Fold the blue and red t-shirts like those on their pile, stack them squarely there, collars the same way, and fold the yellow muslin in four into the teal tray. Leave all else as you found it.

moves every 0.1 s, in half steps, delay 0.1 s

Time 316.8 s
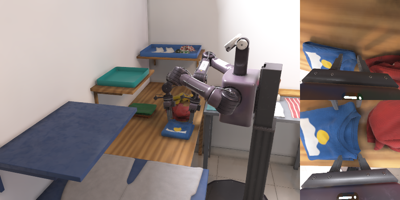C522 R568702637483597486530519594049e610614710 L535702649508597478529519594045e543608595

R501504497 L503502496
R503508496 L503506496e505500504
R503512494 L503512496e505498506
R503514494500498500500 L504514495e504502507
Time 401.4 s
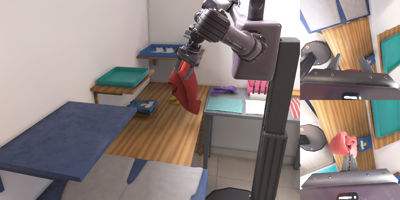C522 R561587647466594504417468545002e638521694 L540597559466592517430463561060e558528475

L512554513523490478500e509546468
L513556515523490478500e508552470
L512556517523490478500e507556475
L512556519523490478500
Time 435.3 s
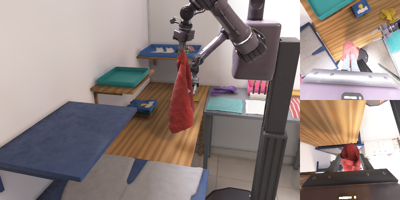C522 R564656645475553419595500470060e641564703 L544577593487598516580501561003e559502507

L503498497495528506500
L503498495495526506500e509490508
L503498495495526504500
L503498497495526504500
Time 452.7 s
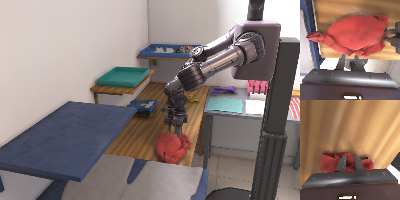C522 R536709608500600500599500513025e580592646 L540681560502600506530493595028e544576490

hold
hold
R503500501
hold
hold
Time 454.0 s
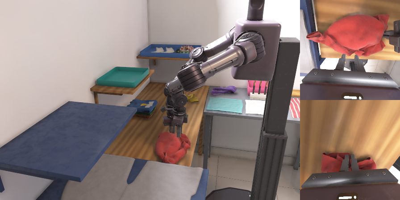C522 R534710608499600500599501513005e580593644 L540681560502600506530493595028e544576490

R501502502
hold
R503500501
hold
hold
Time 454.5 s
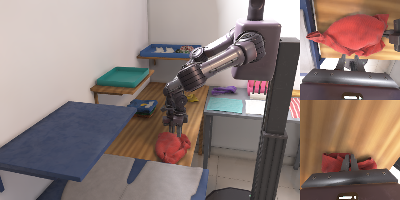C522 R534710608500600500599500513005e579593643 L540681560502600506530493595028e544576490

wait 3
R503492503
R504484505
R503474510
R502466514
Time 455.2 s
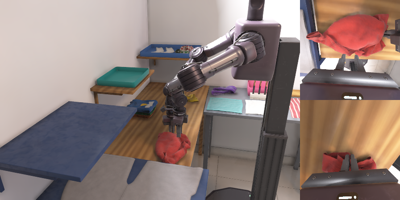C522 R534708608500600500599500513005e579591646 L540681560502600506530493595028e544576490

R502466518498502501500
R502470527498506501500
R502474533500510500500
R500476540500510500500
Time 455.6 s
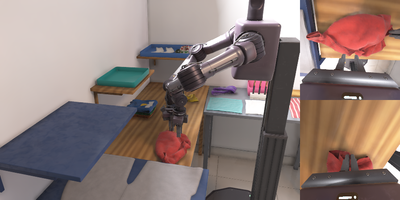C522 R534702612500600499599501511005e579588652 L540681560502600506530493595028e544576490

R500478546500510500500
R501480550500512500500
R503486551500512500500
R505490551500512500500
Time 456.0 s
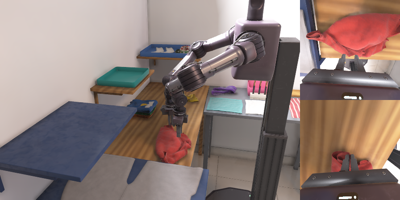C522 R533697622500600500600500502005e582585660 L540681560502600506530493595028e544576490

R507494548500512500500
R509496548500514500500
R512498545500518500500
R514500544500518500500e513496521
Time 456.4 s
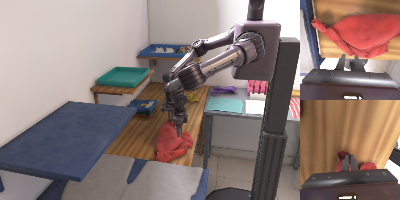C522 R534696632500600500600500492005e585584667 L540681560502600506530493595028e544576490

R514502546500518500500e512496519
R512502546500518500500
R513502542500518500500
R513502534500514500500
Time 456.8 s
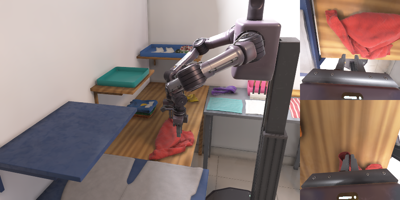C522 R536697642500600500598500478005e589583673 L540681560502600506530493595028e544576490

R510502526500510500500
R508502518500508500500
R505500509
hold
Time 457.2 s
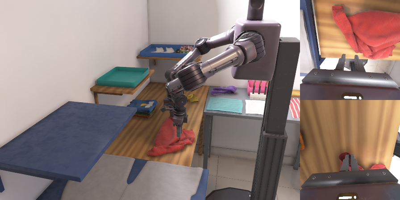C522 R538697649500600500595500470005e592583676 L540681560502600506530493595028e544576490

hold
hold
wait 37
R502498499498500501500 L507500508
R502498499496500499500 L512500519
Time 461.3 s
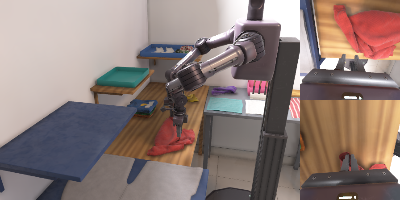C522 R538697649500600500595500470005e592583676 L540681560502600506530493595028e544576490

R503500501496500499500 L518500532
R503500501494500500500 L523500541
R503498501492500500500 L528502550
R503498501491500499500 L530506556
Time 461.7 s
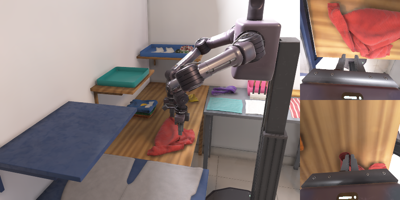C522 R538698649500600496595499470005e593583677 L543681567502600506530493595028e542578496

R502498499491500499500 L531508558498500501500
R502498499489500499500 L531508558
R504498499490500501500 L531510558
R504498499490498501500 L528510556
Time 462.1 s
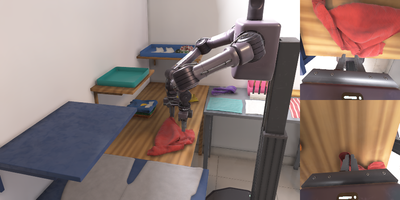C522 R538698649501599489595496470005e594584678 L550683579502600505530494595028e541583508

R503498497489498499500 L528510556
R502498499491500499500 L526512557499500503500
R502498499492500500500 L524516555
R502498499492500500500 L525518553498500501500
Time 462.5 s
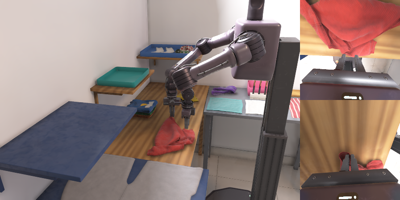C522 R538697649501598481595493471005e595584679 L555686592501600505530495595028e541587522

R502498499492500500500 L525520553498500501500
R501498497492500500500 L523522554496500501500
R501498497492500500500 L522526552
R501498497492500500500 L521526552499500503500
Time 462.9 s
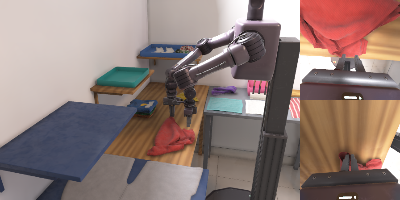C522 R538698649501597475596492472005e596585680 L560691604501600502530498595028e545592536

R501498497492500500500 L519524547499500503500
R501498497494500502500 L516522539498500501500
R503496497496500501500 L511518528
R503498497496498499500 L508512518
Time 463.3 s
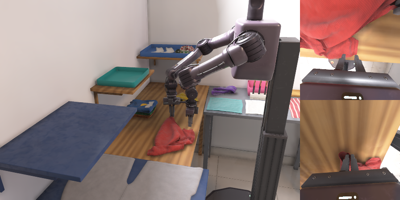C522 R538698649500595469596491472005e597585680 L565697616500600500530500595028e553596551

R503498497 L504506507501500502500
R503498497500500500500
hold
hold
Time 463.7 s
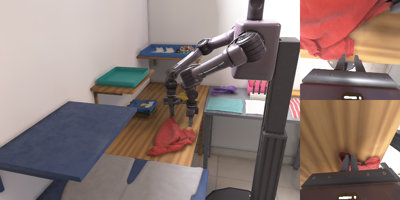C522 R538697649501595467596490473005e597585680 L565699618500600500530500595028e554596552

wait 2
R501498496
L499498496
R503498495
hold
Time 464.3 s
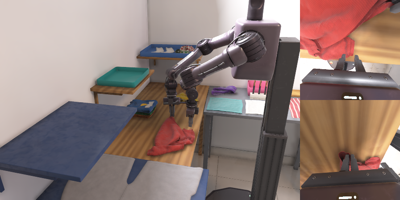C522 R538698649501595467596490473005e597585680 L565698618500600500530500595028e554596552

hold
hold
hold
L504504499498500501500
L508508498
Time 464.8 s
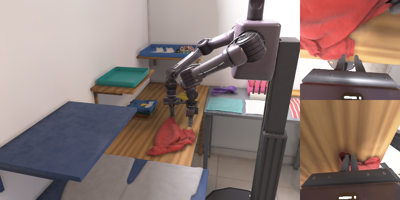C522 R538698649501595467596490473005e597585680 L565699618500600500530500595028e554596552

L510512499498500501500
L511518501496500501500
L510524499494500502500
L508526498494500502500
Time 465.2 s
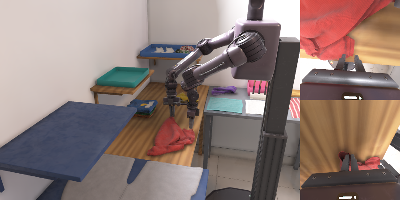C522 R538698649501595467596490473005e597585680 L567702618499600497530503595028e557597555

L505524496
L503520497
L499516496500500500500
L501510497
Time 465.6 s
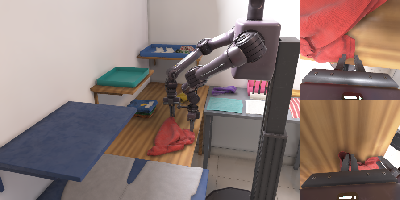C522 R539698649501595467596490473005e597585680 L567708618499600495530505595028e561600558

L502504499
L501500497
hold
hold
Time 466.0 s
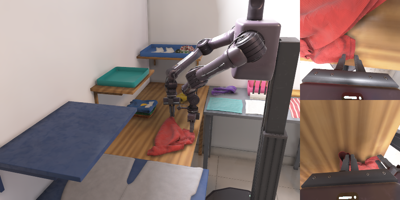C522 R538698649501595467596490473005e597585680 L568709618499600495530505595028e562600559

hold
L501500497
L501504497
L501504497
L501504497
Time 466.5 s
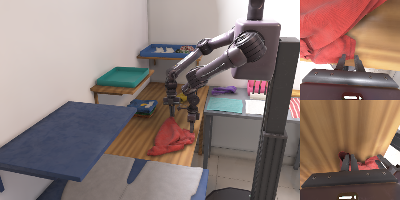C522 R538698649501595467596490473005e597585680 L567710618499600495530505595028e562600559

L501504497
L501504497
hold
L501504496500500500490
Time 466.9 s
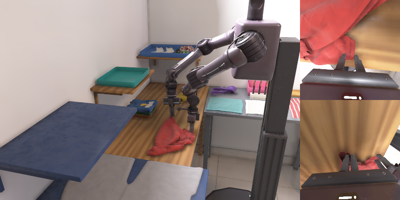C522 R539697649501595467596490473005e597585680 L567710618499600495530505595028e563601559

L500504494500500500490
L501502489500500500490
hold
L500502492
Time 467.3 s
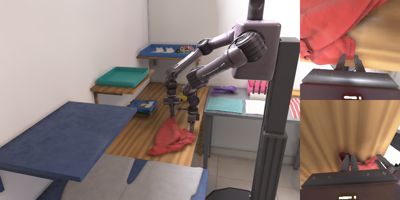C522 R539698649501595467596490473005e597585680 L567710618498600495530506595026e563601559

L500502494502500499490
L500504492502500499491
L500504494500500500495
L500502494
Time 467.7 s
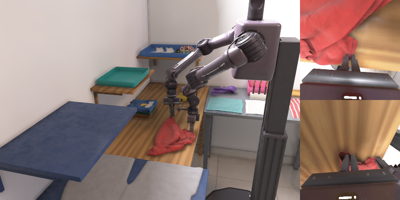C522 R539697649501595467596490473005e597585680 L567710616498600495530506595003e562601558

hold
hold
hold
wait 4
R501494497 L501492496502502499500
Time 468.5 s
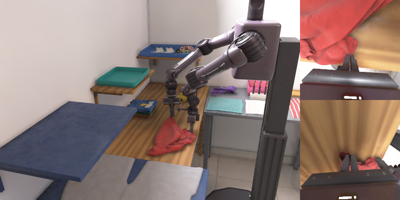C522 R539698649501595467596490473005e597585680 L567710616498600494530506595003e561601558

R503490497503500501500 L498480494504504499500
R503486497506500500500 L495464491506508498500
R505480496508500500500 L496450487508512498500
R507474496508502500500 L492442480508516498500
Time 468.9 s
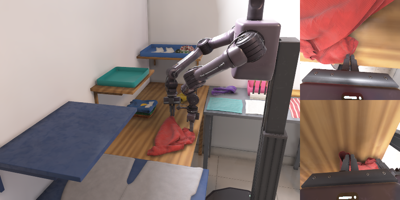C522 R539696649500595469596491473005e598584681 L566706616499600497533503594003e557599554

R509472495507502502500 L488438476506520498500
R510470493505500503500 L487438471504524499500
R511468495505500503500 L485442465503528501500
R510468493505502503500e504480511 L483446459503530501500
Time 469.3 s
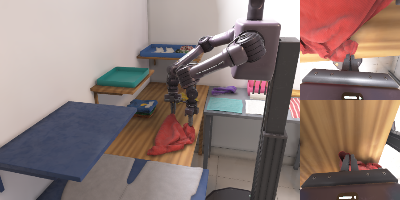C522 R540690648499597474596493472005e600581684 L564693611500600502547499588003e548592544

R512466492505502503500 L482446455503530501500
R512464492507500502500 L479446452503530501500
R514464491507500502500 L479448452503530501500
R516464491505500503500 L481448452503530501500
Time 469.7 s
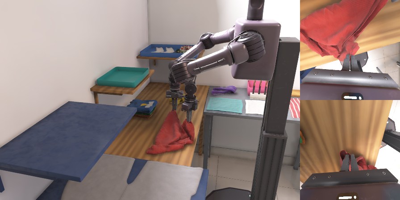C522 R542683647497598479596496471005e603577688 L559681602499600504566498575003e541583533

R516462491505502503500 L481446452503530501500
R516460491505502503500 L482444455503528501500
R515460489 L482444457503528501500
R518460490503500501500 L483444459501528504500
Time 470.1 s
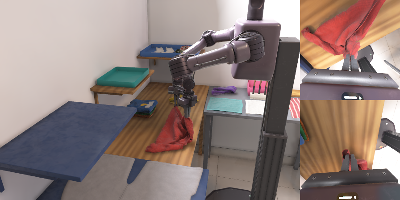C522 R545675645495598482595500470005e606573691 L554669592499600506581497558003e537574521

R517458488503500501500 L483442459501526504500
R519456488503500501500 L484442461501524502500
R521456485503500501500 L484440461501524502500
R521456487503500501500 L484440461501526504500
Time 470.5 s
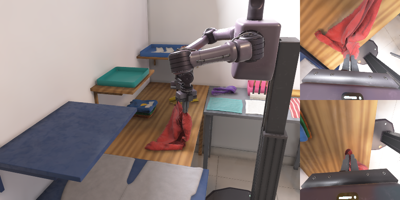C522 R549666643494599484595501470005e609570694 L550657583498600508591499541003e536565510

R521454485503500501500 L482440462503526503500e508446451
R522452485e504476505 L484440461503524501500e513434456
R521450487503500501500 L484438463501524502500
R521450487 L486436469501524504500e518456457
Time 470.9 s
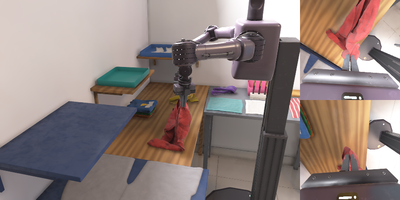C522 R553656640493599486595503470005e612565696 L546644575497599510597500523003e538553498

R519450488503500501500 L489436470501524504500e522448462
R517450488503500501500 L489436472501526502500e524442463
R513452490 L491442478501524502500e524446469
R508470493 L496464487501514502500e514470485
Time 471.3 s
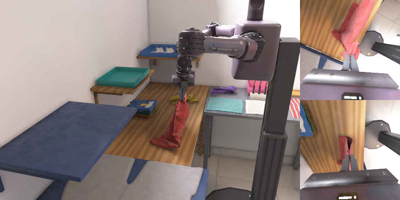C522 R557645638491599488595505469005e614561697 L543630568497599512600503504003e543542489

Le503492497
R502498499 L500498500
hold
R502496499 L502496499
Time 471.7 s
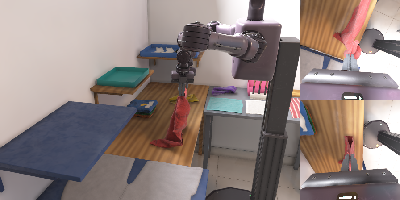C522 R558641637491599488595505470005e614560697 L542625567497599512600503497003e545538487

R507478496501502502500e498484501 L500474492501506502500e510484491
R510456493e500464500 L497446484503510501500e525462480
R512442492501500504500e500452500 L496432480503512501500e530460474
R512440490e501446497 L496430480501512504500e529462478
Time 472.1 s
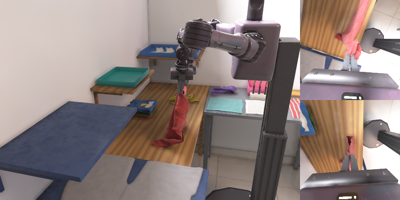C522 R559637637490599488595505469005e614556698 L541619566497599513600504494003e548534484

R510442491503500501500e503442495 L495432483501510504500e530460482
R508440493e504440492 L493432485501510502500e533458484
R508438493501500502500e510440493 L493430485501512502500e535460485
R508436493e514440491 L496428487501512502500e536462487
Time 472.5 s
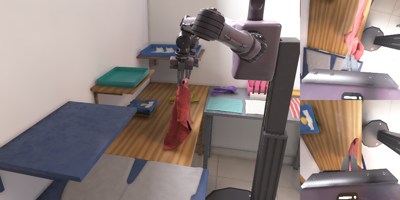C522 R561624635489599489595508469005e616543697 L540604562496599514599506485003e556525479

R508436493501500502500e515444489 L498428488501510502500e534460489
R508434493501500502500e515450489 L499428490501510504500e529468493
R507440496501500502500e517454488 L498434492501510504500e527470498
R503448497501500502500e517458486 L498442494501510502500e527468500
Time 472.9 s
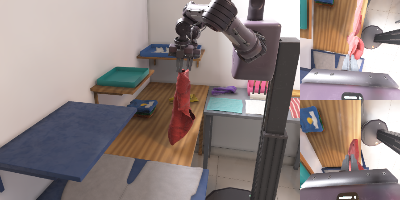C522 R562610633487599490595509469005e620531695 L538589559495599516597509477003e564518476

R503460497e511468488 L501454497500508500500e520476504
R502470499e508478491 L502468499500504500500e509486503
R502484499e503488495 L500484500
L502494499
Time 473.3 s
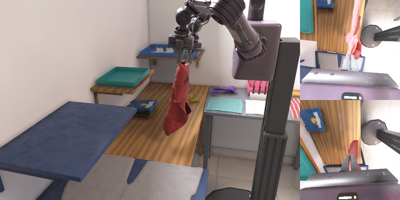C522 R562601633486599490594510469005e623524693 L538579558495598517595510472003e568513476

hold
hold
hold
hold
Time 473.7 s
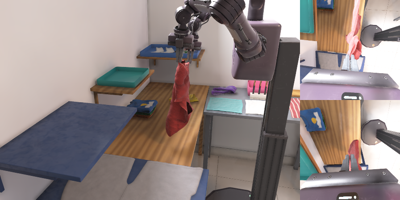C522 R562600633486599490594510469005e624523693 L538578558495599517595509472003e568512476

L502498499
hold
hold
hold
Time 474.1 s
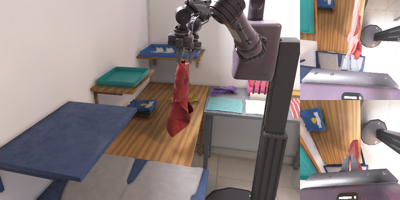C522 R562600633486599490594510469005e624523693 L538578558495598517595510472003e568512476

hold
hold
hold
hold
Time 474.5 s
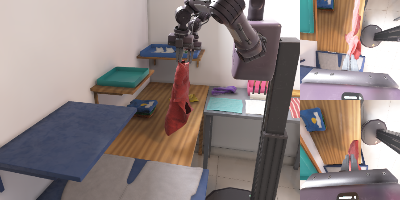C522 R562600633486599490594510469005e624523693 L538578558495599517595510472003e568512476

hold
hold
hold
hold
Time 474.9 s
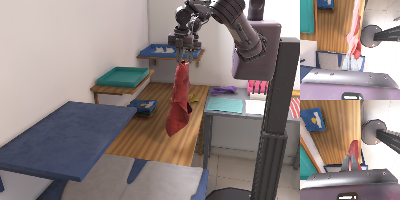C522 R562600633486599490594510469005e624523693 L538578558495599517595510472003e568512476

hold
hold
hold
hold
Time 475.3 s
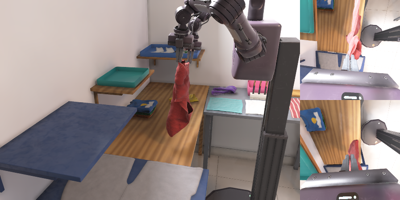C522 R562600633486599490594510469005e624523693 L538578558495599517595510472003e568512476

hold
hold
hold
hold
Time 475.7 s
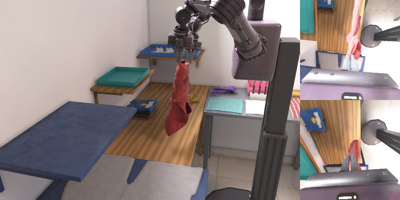C522 R562600633486599490594510469005e624523693 L538578558495599517595510472003e568512476

R503490501503500501500 L504502499503500501500
R503482501504500501500 L503506497504500501500
R504474499506500500500e499472484 L503510495508502498500
R504466499508502500500e502456474 L501514491510502497500
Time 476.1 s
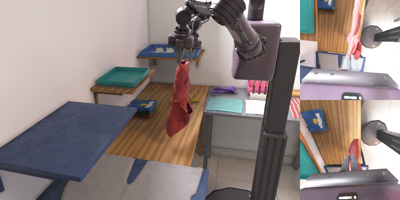C522 R562598633486599492594511469005e624522692 L538579558495598519595510472003e569514475

R502456499510502499500e505448469 L501518489511500496500
R503452501512500498500e506448467 L503520489514500498500
R503456503513500500500e505458469 L501518491512500498500
R505462503510500499500e501472477 L502516493510500497500
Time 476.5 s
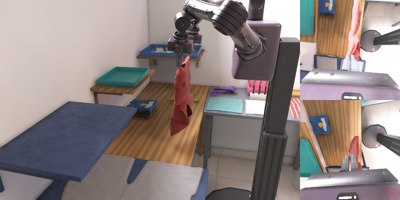C522 R562588634486599500594513469005e625512686 L538583556497596528595511472003e569521469

R505470503506500500500e500478481 L503512495508500498500
R503480503504500501500e503480484 L501508497506500498500
R503490503e501488489
Re498496494
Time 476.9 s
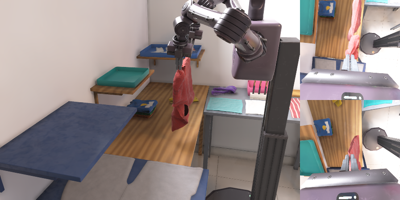C522 R562583634486599504594514470005e627506682 L537586555499595533596510473003e570526465

hold
hold
hold
hold
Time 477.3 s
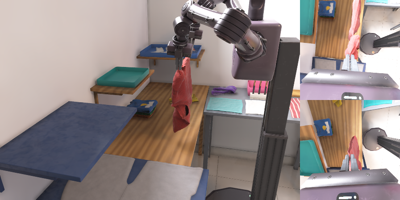C522 R562583634486599504594514470005e627506681 L537586555499595533596510473003e570526465

hold
hold
hold
hold
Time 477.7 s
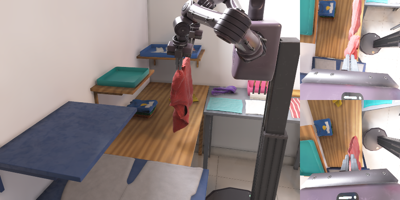C522 R562583634486599504594514470005e627506681 L537586555499595533596510473003e570526465

hold
hold
hold
hold
